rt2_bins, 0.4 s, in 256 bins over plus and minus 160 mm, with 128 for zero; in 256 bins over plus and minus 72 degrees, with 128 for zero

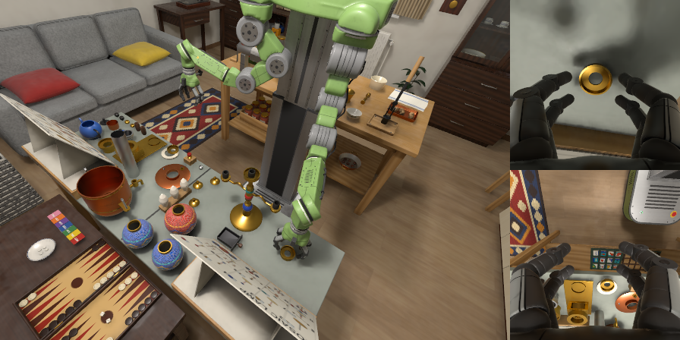R 185 -483 185, 0 0 -100, -8 100 0, 65, tips 18 -40 146, 18 40 146, -18 40 146, -18 -40 146. L 521 341 51, 0 0 -100, -21 98 0, 62, tips 18 39 146, 18 -39 146, -18 -39 146, -18 39 146. Base. Camera 973 398 883, -60 -34 -72, -57 82 10

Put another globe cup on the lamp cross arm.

0 128 128 128 128 128 128 123 128 128 128 128 128 128 128 128 128 128 128 128 128 128 104 127 128 128 145 128 123 128 128 133 128 128 133 128 128 123 128 128 128 128
